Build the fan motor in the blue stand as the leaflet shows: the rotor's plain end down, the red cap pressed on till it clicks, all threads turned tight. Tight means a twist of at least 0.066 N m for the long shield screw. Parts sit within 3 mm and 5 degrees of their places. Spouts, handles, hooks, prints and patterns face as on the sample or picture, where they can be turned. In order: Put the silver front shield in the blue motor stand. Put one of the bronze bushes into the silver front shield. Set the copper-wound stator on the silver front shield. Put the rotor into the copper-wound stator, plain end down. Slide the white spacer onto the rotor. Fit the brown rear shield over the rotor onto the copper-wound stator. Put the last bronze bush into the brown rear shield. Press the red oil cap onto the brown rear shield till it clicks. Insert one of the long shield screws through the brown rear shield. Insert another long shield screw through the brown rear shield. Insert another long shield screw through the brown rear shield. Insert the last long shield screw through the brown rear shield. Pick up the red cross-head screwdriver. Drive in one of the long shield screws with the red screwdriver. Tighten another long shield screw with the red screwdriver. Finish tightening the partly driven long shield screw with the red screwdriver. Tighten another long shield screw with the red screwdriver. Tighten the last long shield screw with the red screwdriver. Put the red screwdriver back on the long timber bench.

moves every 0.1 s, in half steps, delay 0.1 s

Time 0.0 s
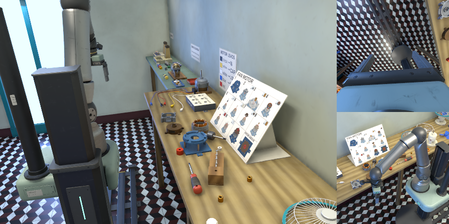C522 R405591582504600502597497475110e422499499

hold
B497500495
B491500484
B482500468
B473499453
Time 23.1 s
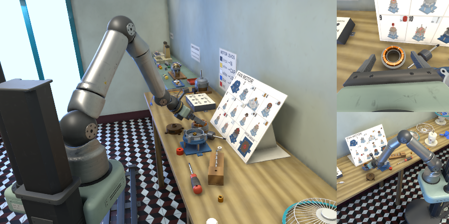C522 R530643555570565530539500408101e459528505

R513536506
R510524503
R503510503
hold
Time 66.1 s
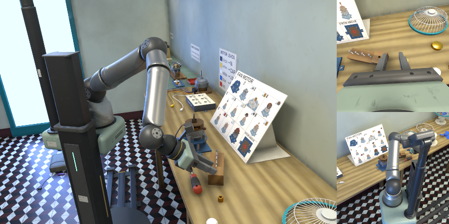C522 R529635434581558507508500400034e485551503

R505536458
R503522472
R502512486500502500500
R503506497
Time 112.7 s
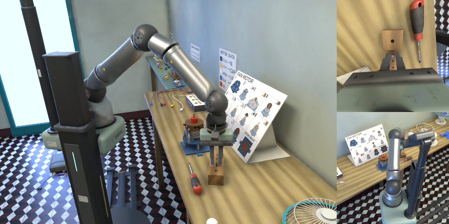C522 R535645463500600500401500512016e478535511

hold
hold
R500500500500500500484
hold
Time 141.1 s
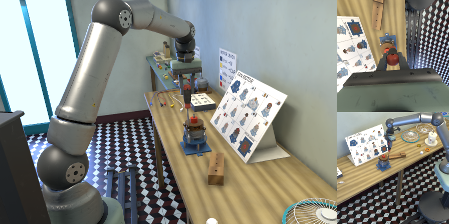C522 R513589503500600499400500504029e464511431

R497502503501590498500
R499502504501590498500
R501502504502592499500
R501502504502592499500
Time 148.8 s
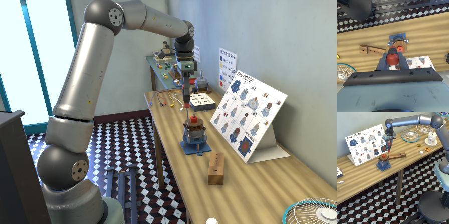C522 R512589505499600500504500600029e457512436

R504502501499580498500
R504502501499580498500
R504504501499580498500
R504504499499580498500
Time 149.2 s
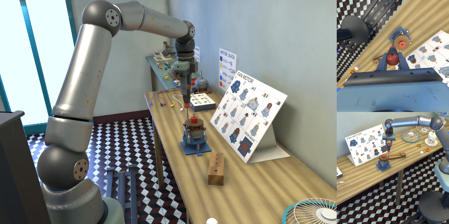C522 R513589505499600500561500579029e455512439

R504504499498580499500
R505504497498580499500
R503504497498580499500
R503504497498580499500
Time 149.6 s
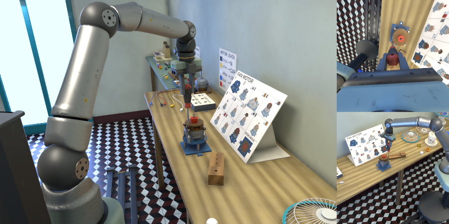C522 R514589505499600501595501530029e453513441

R502502499496572499500
R501498498496530499500
R499492498498480499500
R499490498498436499500
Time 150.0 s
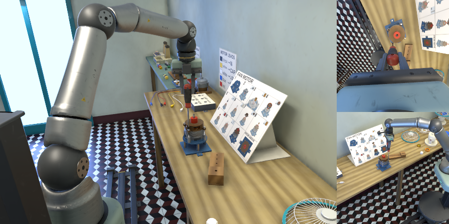C522 R514589505500600501600500496029e451514442

R498494501498404499500
R498498501500392500500
R498498499502392501500
R496498499502392501500
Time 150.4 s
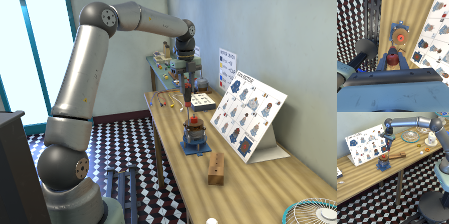C522 R514587505500600500578500562029e454512439

R496498499499390502500
R499498498499390502500
R499498498500390500500
R499498498500392500500
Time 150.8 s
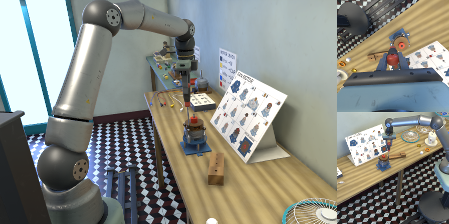C522 R513587505500600500506500600029e457511436

R499500498500392500500
R501500498500390500500
R499498498500390500500
R501498496500390500500
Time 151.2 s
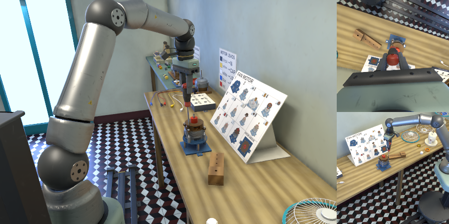C522 R513587504500600500430500572029e460511433

R503498497500390500500
R501498498500390500500
R501498498500390500500
R502498499500392500500
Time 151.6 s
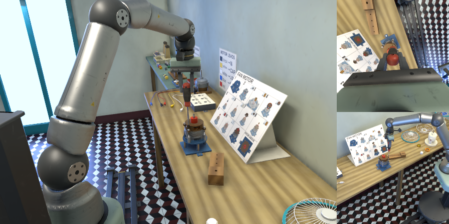C522 R513587504500600500400500496029e464511430

R504498499500392500500
R504498501500390500500
R502498501500390500500
R502500501500390500500
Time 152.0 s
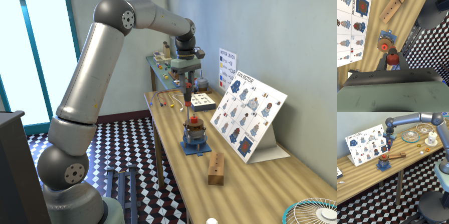C522 R514586504501600500436500424029e467511428

R502500501499398502500e524506488
R502500501499438502500
R502500501502478501500
R498498501
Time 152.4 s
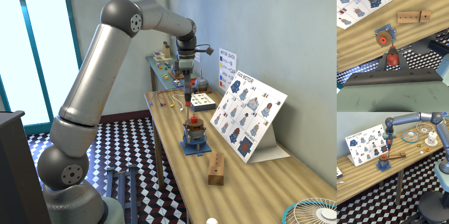C522 R514587504500600500489500401029e471512426

hold
R500500500
R502504501
R506508502
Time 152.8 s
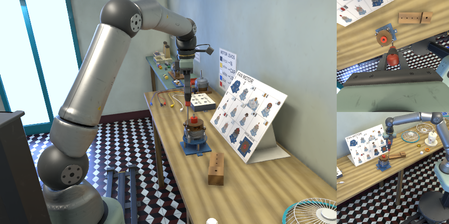C522 R514587504500600500490500401029e471512426

R504512501500502500500
R500512500500510500500
R498506499500538500500
R498504499500570500500
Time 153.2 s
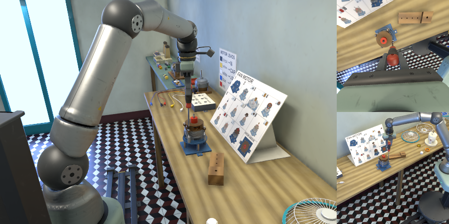C522 R515589504500600500483500402029e471512427

R496502499500584500500
R496502499500580500500
R498502499500550500500
hold
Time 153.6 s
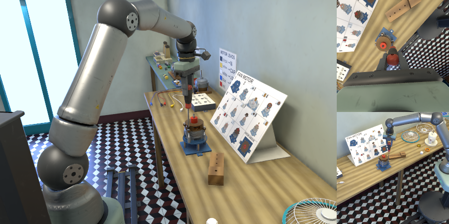C522 R514589503500600500432500427029e468512428

hold
hold
R498502499502536501500
R498502501500572500500
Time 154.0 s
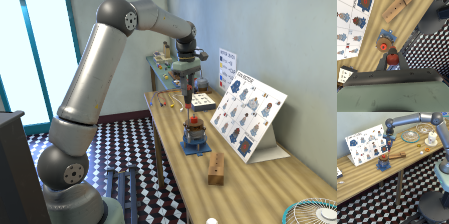C522 R514589503500600500427500431029e467511428

R495502503500584500500
R498502501500586500500
R498502501502586501500
R497502503502586501500
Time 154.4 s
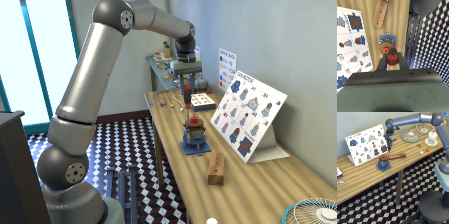C522 R513589503500600499401500489029e464511431

R497502503501586498500
R497502503501586498500
R499502504502586499500
R501502504502586499500
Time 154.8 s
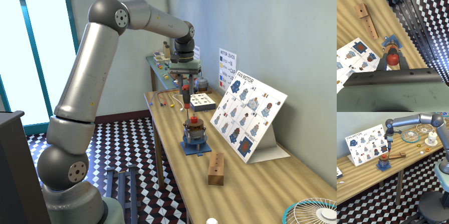C522 R513589504500600499414500552029e461511433

R501502504502586499500
R503502505501586498500
R503502505501586498500
R503502503501586498500
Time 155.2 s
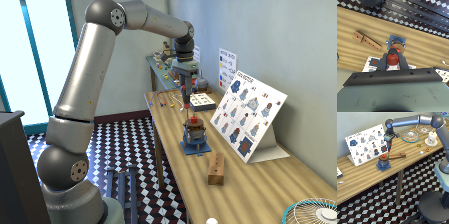C522 R512589505500600499464501593029e458512435

R503502503501586498500
R503504503501586498500
R504504501501586498500
R504504501501586498500
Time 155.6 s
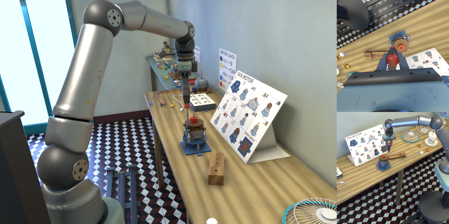C522 R513589505499600500528501596029e456512438

R504504501499586498500
R504504501499586498500
R504504499499586498500
R505504497498584499500
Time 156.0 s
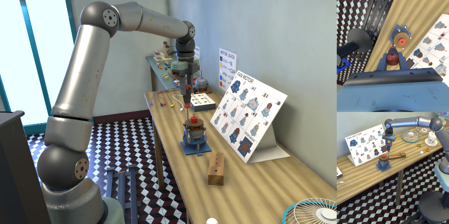C522 R513589506499600500581500558029e453513441

R505504497498586499500
R503502497499578498500
R501498498499534498500
R501492498498480499500
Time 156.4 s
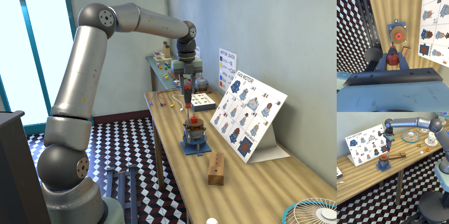C522 R514589505500600501600500505029e451514442

R501490498498434499500
R498494499500404500500
R498498501500394500500
R498498499500392500500
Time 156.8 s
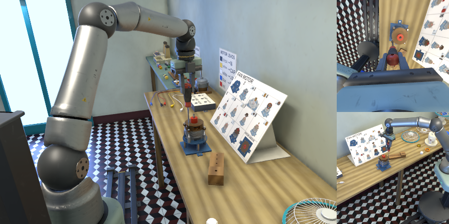C522 R514588505500600500583500556029e454513440

R496498499500390500500
R497498497500390500500
R499498498499392502500
R499498498499392502500
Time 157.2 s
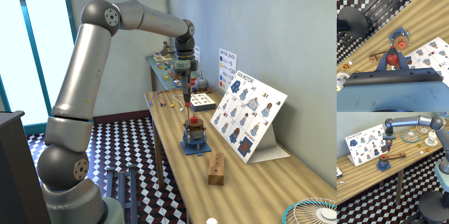C522 R513587505500600500514500599029e457512436

R499500498500390500500
R499498498500390500500
R501498498500390500500
R501498498500390500500
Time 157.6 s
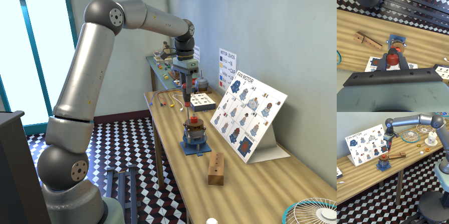C522 R513587504500600500436500577029e460511433

R501498498500390500500
R502498499500392500500e521500483
R502500499500392500500
R502498499500390500500
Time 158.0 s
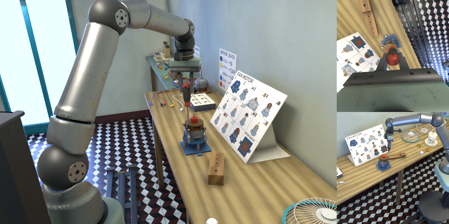C522 R513587504500600500400500505029e464511430

R502498501500390500500
R502498499500390500500
R502500499499390502500
R502500501500390500500
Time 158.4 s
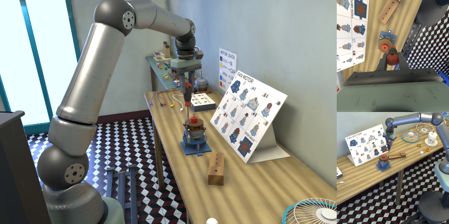C522 R514587504500600500430500429029e468512428

R503500503502392501500
R502498501500398500500
R502498501500436500500
hold
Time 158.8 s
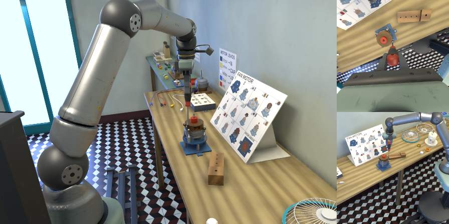C522 R514587504500600500499500400029e471512426

hold
R500500500500500500500
hold
hold
R502504499
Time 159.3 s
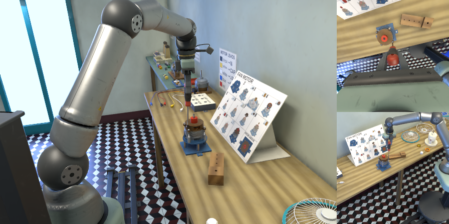C522 R514587504500600500503500400029e471512426

R504508499
R504512499500502500500
R501512498500510500500
R499508498500538500500
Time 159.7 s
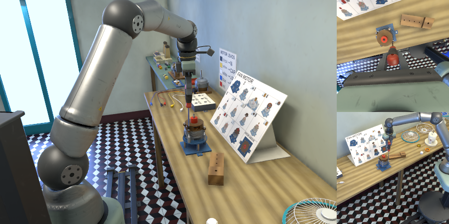C522 R515589504500600500499500400029e471513427

R499502498500570500500
R496502499500584500500
R496502499500580500500
R498502499500550500500
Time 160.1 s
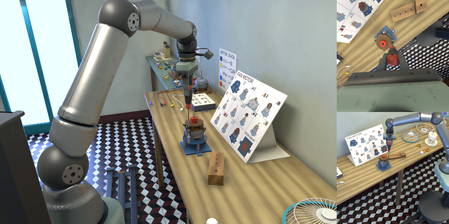C522 R514589503500600500446500416029e468512428

hold
R500502500500502500500
hold
R499502502500506500500
